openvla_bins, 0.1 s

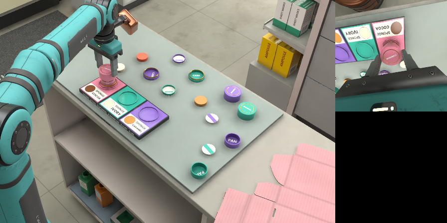R -199 -142 1413, -2 70 71, -77 -47 44, 57. Base. Camera 1014, 2 -70 -72

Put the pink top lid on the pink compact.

127 130 130 128 128 128 119 128 128 128
